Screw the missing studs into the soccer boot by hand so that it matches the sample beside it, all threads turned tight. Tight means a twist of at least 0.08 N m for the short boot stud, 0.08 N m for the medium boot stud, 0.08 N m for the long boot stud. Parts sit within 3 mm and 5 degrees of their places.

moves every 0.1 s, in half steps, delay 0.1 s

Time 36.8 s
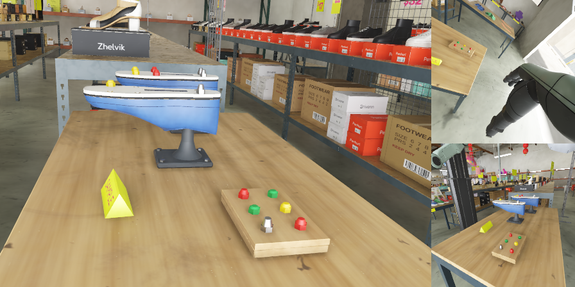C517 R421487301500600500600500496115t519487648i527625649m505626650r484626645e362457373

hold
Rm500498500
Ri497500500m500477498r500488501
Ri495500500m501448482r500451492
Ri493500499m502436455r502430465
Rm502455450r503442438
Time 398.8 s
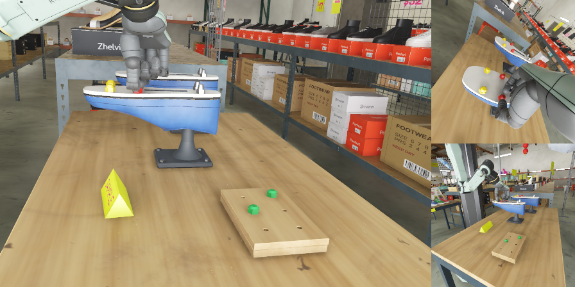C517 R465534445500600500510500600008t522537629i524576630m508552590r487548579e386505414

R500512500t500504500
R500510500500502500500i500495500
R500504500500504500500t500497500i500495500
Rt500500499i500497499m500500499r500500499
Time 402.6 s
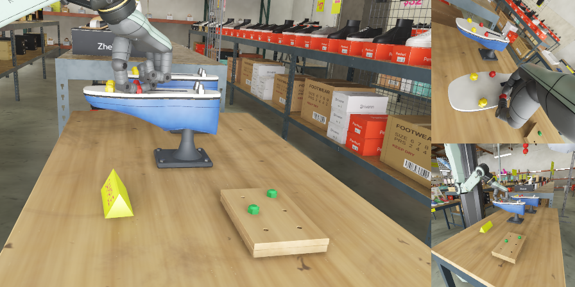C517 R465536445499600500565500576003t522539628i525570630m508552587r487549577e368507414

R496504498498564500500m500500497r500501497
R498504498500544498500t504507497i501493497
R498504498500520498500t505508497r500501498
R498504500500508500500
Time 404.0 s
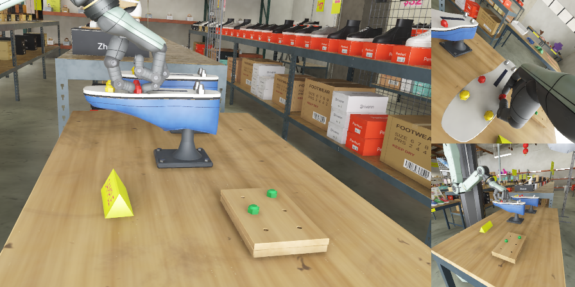C517 R465535444500600500593500537004t519539628i524571631m508553580r486550571e359507413

R512464508500488500500t501497500i500504500m500500501r500500502
R528464518500488500500t502495501i499506500m500499505r500499505
R551476537500490502500t502497501m500499506r500499506
R575490553500490502500t502499501m500500506r500499505
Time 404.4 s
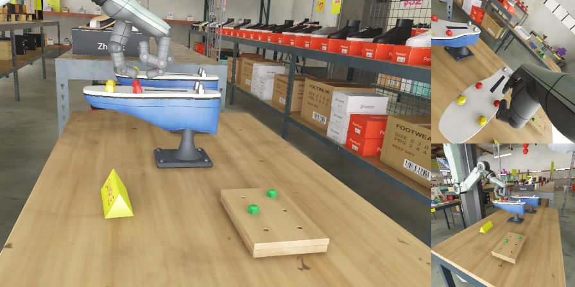C517 R467527446500600500590500544008t520536628i524575630m508553583r487549574e366507414

R587498561500488500500t501500500m500500504
R587500563500488498500t501500500r500500502
R571508551500488498500
R551520537502488498500
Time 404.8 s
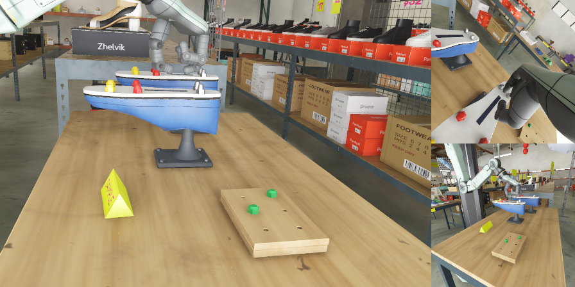C517 R485526459499600499585501552010t522535628i523578630m508552589r487548579e387505420

R530528521502490498500
R512528508502490498500
R504524502
R500518500500498500500
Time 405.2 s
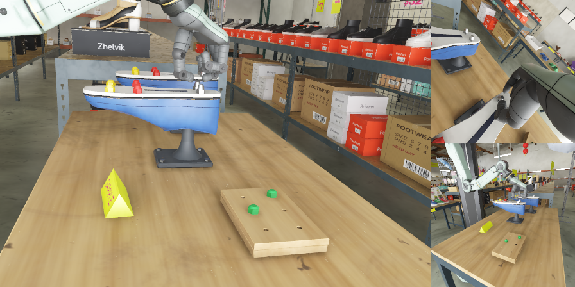C517 R493532465499600500581501559011t522535629i523578630m508552589r487549580e394503422

R500510500
R500506500
hold
hold
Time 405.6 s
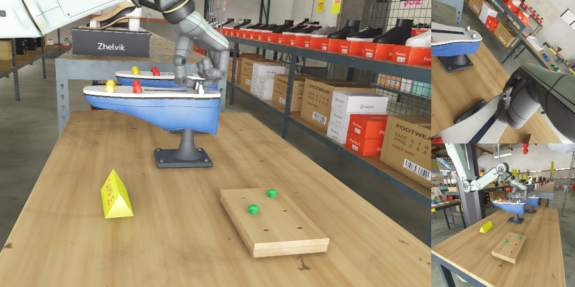C517 R493534465499600500580501560011t522535629i523578630m508552589r487549580e393503421

hold
R498504500500500498500t500503500i500497500
R498508500500502498500t500505500i501495500
hold
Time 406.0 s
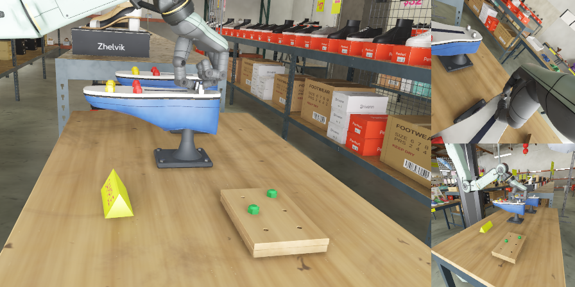C517 R493535465500600500580500560008t522537629i523576631m508552589r487549580e393503421

R500502500500502500500i501495500
R500502500500504500500t500496500i500495500
Rt500497500i499500500
R498502498500502500500t501503498i501497498m500500499r500500499
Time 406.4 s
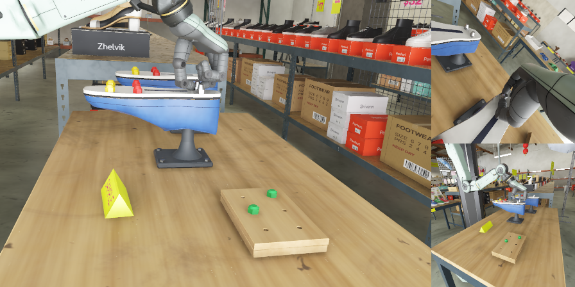C517 R493535465500600500582500558005t522537629i524571631m508552589r487549580e392503421

R498502498500508500500t501510495i502492495m500500496r500500496
R498500498500530500500t501514494i502487494
R498500498500552500500t501511495m500500496r500500496
R498500496500564500500t502512495i502486493m500500496r500500497
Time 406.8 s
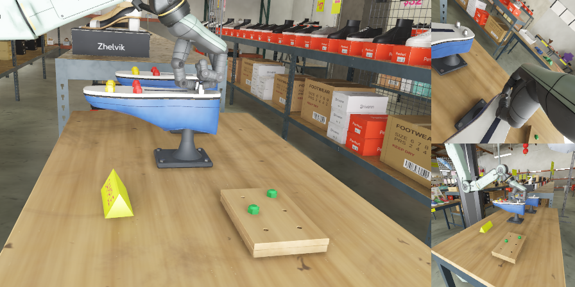C517 R493536465500600500590500544003t520540627i524571630m508552585r487549576e390504422

R498500494500566500500t505513495m500500496r500500497
R496502492500566500500m500500496r500501497
R496502490500568500500m500500496r500501497
R496502488498572500500
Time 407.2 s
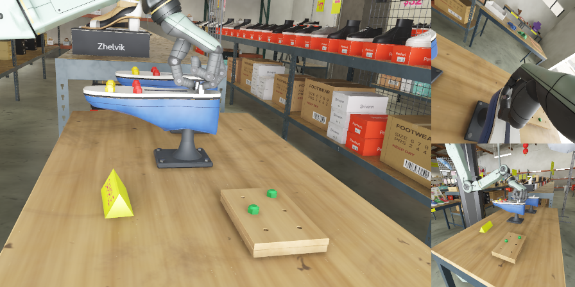C517 R493535466500600501600500497003t518540628i524572631m508552580r487549572e388504425

R494502486498574500500t507513494m500501497r500501497
R492502484498562500500t504512494r500501497
R490502482500536502500
R488500482500514502500t504514494i503486493m500501499r500501499
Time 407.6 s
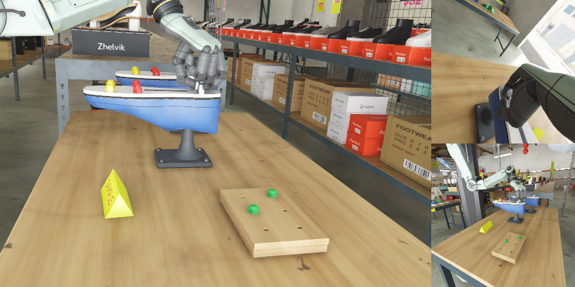C517 R493535467501600500588499453002t520540628i524570630m508553577r487551568e393502431

R488500482500508500500
hold
hold
hold
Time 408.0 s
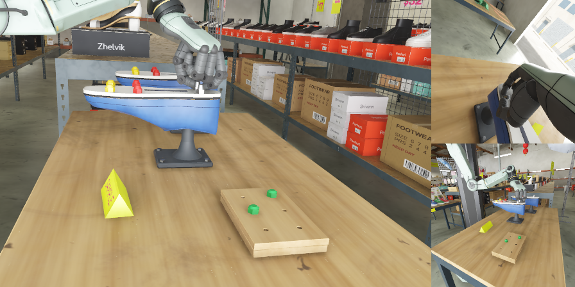C517 R493535466501600501586499450002t521541629i527570631m508554576r487551568e394501432

Rt502508497i500492496
R490500484500500502500t500501500i500499500
Rt500499500i500501500
R492500484500500500500
R492500484500500500500t500498500i500501500
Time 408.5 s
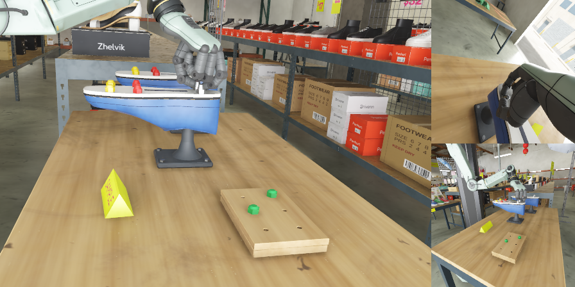C517 R493535466500600501587500450002t521541629i527570631m508554576r487551568e394501432

R492500484500494500500t500498500i500502500
R494500484498468500500t500495500i499505500
R496498486498442500500t501496500i498508500m500499506r500498505
R500496494502432500500t501498500i497507499m500500507r500497508
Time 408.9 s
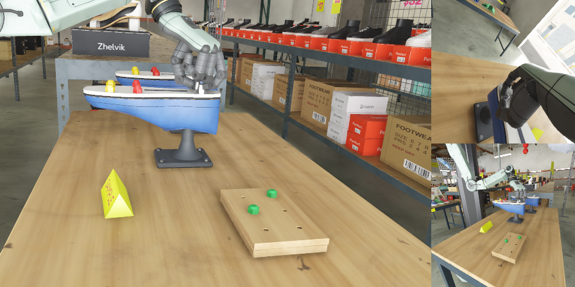C517 R492535465500600499592500461007t521538629i527573631m508554576r487551568e392502430

R504496500502432500500i497503499m500500507r500497508
R504498504502434500500i498499500m500500507r500499506
R502498504502434500500m500499506r500500504
R502496500502434498500
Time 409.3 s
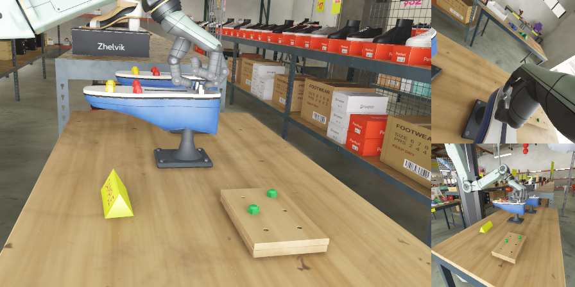C517 R492535464500600500599501512011t522536629i524578630m508553585r487548577e388504424

R502494498502434498500i500499500m500499502
R502496500500446500500r500500501
R502500500500470500500m500500501
R502500500
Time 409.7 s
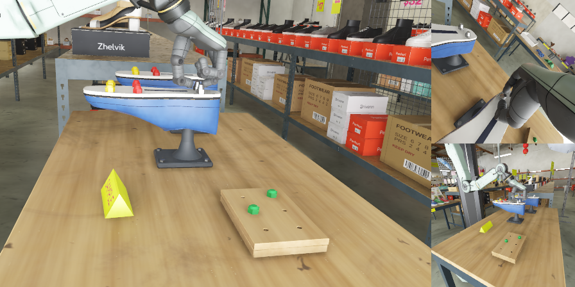C517 R493534465500600500583500556010t522536629i523577631m508552589r487548579e392503421

hold
hold
hold
hold
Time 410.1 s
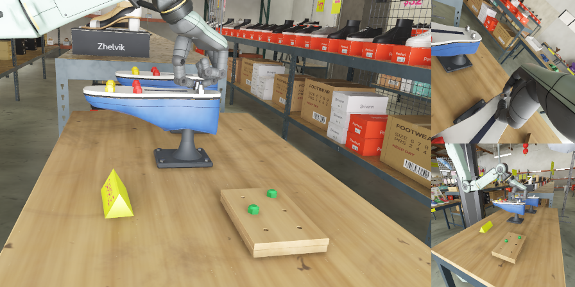C517 R493534465500600500581500559010t522536629i524577631m508552590r487548580e392503421

R500506500t500502500i500497500
R500510500t500504500i500495500
R500508500500502502500i500495500
R500504500500504502500t500503500i501495500
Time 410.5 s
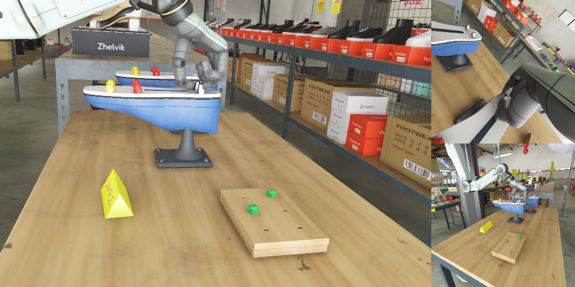C517 R493535465500600500581500559007t522538629i524574631m508552590r487548580e392503421

R500502500t500497500i500495500
R500502500500506500500t500500499i500498499
R498502498500530500500t501506496i501494496m500500497r500501497
R496502498500552500500t502513494i502490494m500499496r500500496
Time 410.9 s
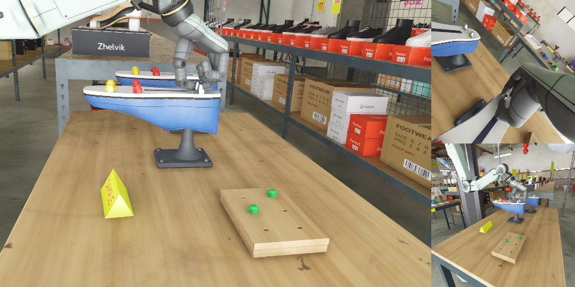C517 R493535465500600500583500556005t522537629i524570631m508552590r487548580e392503421

R496502498500562500500i503488493
R496500498498564500500t503513495i503486493m500500496r500500497
R496502498498552500500m500500496r500500497
R496502498500530500500m500500496r500500497
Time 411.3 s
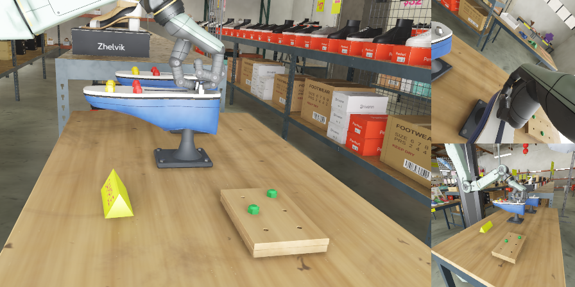C517 R493535465500600500599500516003t519539628i526571630m508552585r487548575e388504423

R498502498500512500500t507513494m500500496r500501497
R498502498498506500500m500500496r500501497
hold
R498502500500502500500m500501497r500501497
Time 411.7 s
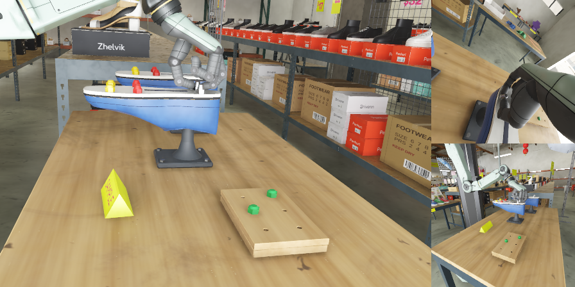C517 R493535464500600500600500502003t518540628i526571631m508552580r487549571e388504425

hold
hold
R498494500t504507497i500492496
R498486500t500501500i500499500m500499501r500500501
